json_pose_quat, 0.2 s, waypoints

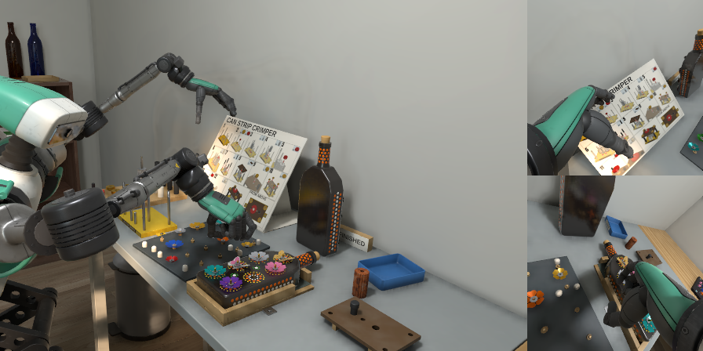R 607 -187 81, 9 7 -99, 87 -49 5, 22, tips 17 21 106, 17 73 108, 7 44 74, -10 40 66, -21 39 60. L 666 264 296, 20 -31 -93, -98 -4 -19, 96, tips 15 12 123, 21 -106 124, 4 -106 125, -13 -107 122, -28 -104 102. Base. Camera 354 -1146 555, 31 90 -30, 95 -31 4
{"right": {"position": [0.607, -0.187, 0.081], "rotation": [0.006, -0.860, -0.506, -0.056], "gripper": 0.022, "thumb": [0.017, 0.021, 0.106], "index": [0.017, 0.073, 0.108], "middle": [0.007, 0.044, 0.074], "ring": [-0.010, 0.040, 0.066], "little": [-0.021, 0.039, 0.060]}, "left": {"position": [0.666, 0.264, 0.296], "rotation": [0.042, 0.699, -0.690, 0.182], "gripper": 0.096, "thumb": [0.015, 0.012, 0.123], "index": [0.021, -0.106, 0.124], "middle": [0.004, -0.106, 0.125], "ring": [-0.013, -0.107, 0.122], "little": [-0.028, -0.104, 0.102]}, "base": [0.000, 0.000, 0.000]}

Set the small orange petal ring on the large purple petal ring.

{"right": {"position": [0.610, -0.159, 0.078], "rotation": [0.007, -0.817, -0.574, -0.049], "thumb": [0.017, 0.022, 0.106], "index": [0.017, 0.072, 0.107], "little": [-0.022, 0.039, 0.060]}, "left": {"position": [0.666, 0.265, 0.296]}}
